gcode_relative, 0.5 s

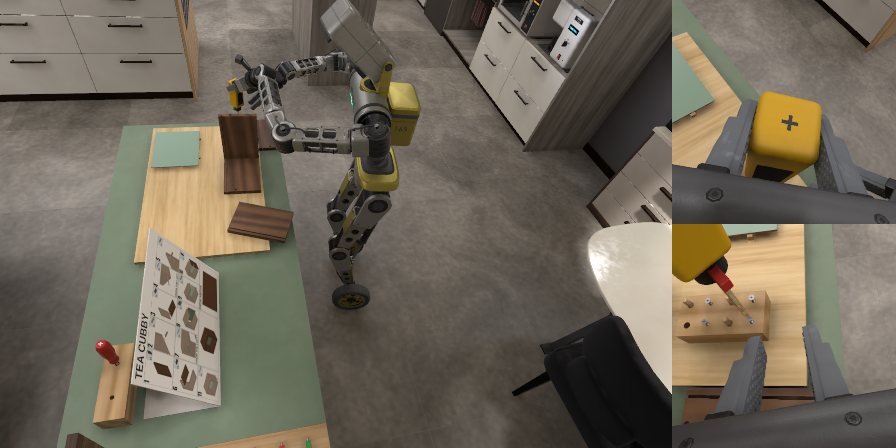R 493 -262 991, 71 23 -67, 31 -95 0, 30. L 552 -203 1113, 63 -51 -58, -63 -78 0, 42. Base. Camera 317 1230 2019, -11 -63 -77, -99 5 11

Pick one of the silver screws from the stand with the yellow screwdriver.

T2 G91 G1 X-0.4 Y0.1 Z-1.0 A0.0 B0.0 C0.0 S31.9
